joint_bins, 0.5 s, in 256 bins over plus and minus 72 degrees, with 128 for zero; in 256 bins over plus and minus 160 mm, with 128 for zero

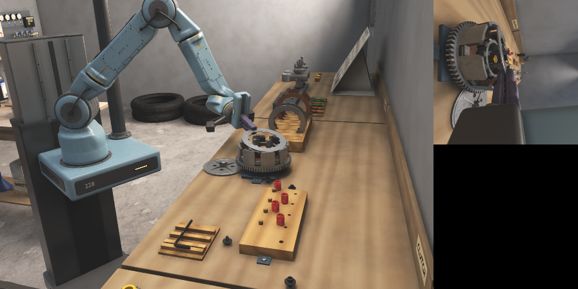R joints -51 41 -1 115 -132 80 44, 541 305 102, 95 -24 -21, 21 -4 98, 1. Torso joints 482. Base. Camera 1305 -438 460, -73 59 -35, 64 77 -5

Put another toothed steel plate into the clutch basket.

128 131 128 128 127 129 131 0 128 128 128 128
